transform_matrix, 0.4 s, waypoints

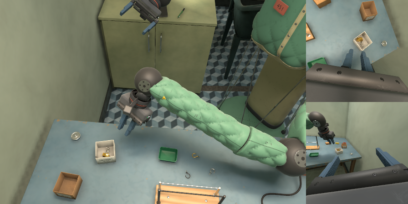R 693 -328 286, 92 40 -7, 39 -82 42, 110. L 936 28 149, 51 4 -86, 28 -95 12, 24. Camera 1095 476 904, -32 -52 -79, -85 52 0
right matrix: -0.107 0.387 0.916 0.693 0.413 -0.821 0.395 -0.328 0.905 0.420 -0.072 0.286; gripper: 0.110
left matrix: 0.815 0.281 0.507 0.936 0.303 -0.952 0.039 0.028 0.494 0.122 -0.861 0.149; gripper: 0.024

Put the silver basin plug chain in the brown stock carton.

right matrix: -0.109 0.387 0.916 0.693 0.413 -0.820 0.395 -0.327 0.904 0.422 -0.071 0.286
left matrix: 0.767 0.377 0.519 0.962 0.368 -0.921 0.126 -0.007 0.526 0.094 -0.845 0.122
